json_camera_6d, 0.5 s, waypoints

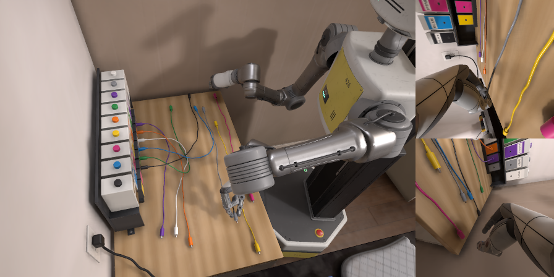R 44 -258 1315, -17 -8 98, -98 14 -16, 11, tips 15 31 134, 16 70 136, 7 47 80, -11 44 71. L 96 264 953, 14 99 -6, 98 -13 16, 0, tips 17 -39 134, 18 -63 136, 7 -47 75, -11 -43 67. Base. Camera 966, 4 -61 -79
{"right": {"position": [0.044, -0.258, 1.315], "rotation": [0.122, 0.988, 0.098, -0.978, 0.136, -0.161], "gripper": 0.011, "thumb": [0.015, 0.031, 0.134], "index": [0.016, 0.070, 0.136], "middle": [0.007, 0.047, 0.080], "ring": [-0.011, 0.044, 0.071]}, "left": {"position": [0.096, 0.264, 0.953], "rotation": [-0.150, 0.078, 0.986, 0.978, -0.134, 0.160], "gripper": 0.000, "thumb": [0.017, -0.039, 0.134], "index": [0.018, -0.063, 0.136], "middle": [0.007, -0.047, 0.075], "ring": [-0.011, -0.043, 0.067]}, "base": [0.000, 0.000, 0.000]}

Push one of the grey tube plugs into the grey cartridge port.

{"right": {"position": [0.044, -0.258, 1.315], "rotation": [0.122, 0.988, 0.097, -0.977, 0.136, -0.162], "gripper": 0.011, "thumb": [0.015, 0.031, 0.134], "index": [0.016, 0.071, 0.136], "middle": [0.007, 0.047, 0.080], "ring": [-0.011, 0.044, 0.071]}, "left": {"position": [0.069, 0.163, 0.900], "rotation": [-0.009, 0.093, 0.996, 0.999, 0.032, 0.006], "gripper": 0.000, "thumb": [0.019, -0.061, 0.126], "index": [0.021, -0.041, 0.127], "middle": [0.007, -0.047, 0.069], "ring": [-0.011, -0.045, 0.062]}, "base": [0.000, 0.000, 0.000]}
